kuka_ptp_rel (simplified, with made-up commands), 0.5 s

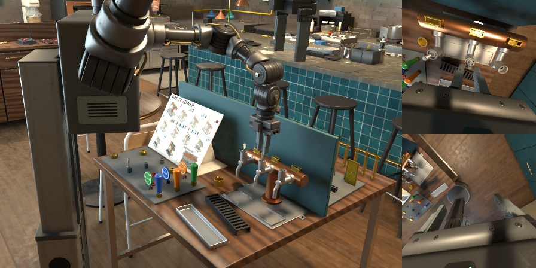R joints -21 147 45 103 -83 51 140, 436 -340 690, 0 0 -100, 0 -100 0, 110. L joints 89 18 -114 80 -66 3 0, 574 184 244, 0 0 -100, 47 -88 0, 22. Torso joints 937. Base. Camera 140 -1113 817, 14 92 -36, 99 -15 2

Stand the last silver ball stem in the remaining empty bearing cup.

R: PTP_REL {A1 0.16, A2 0.14, A3 -0.02, A4 -0.13, A5 -0.15, A6 0.19, A7 -0.16}
L: PTP_REL {A1 0.21, A2 11.48, A3 -0.98, A4 20.83, A5 0.71, A6 -8.35, A7 7.51}
SET_torso({t1 -1.3})
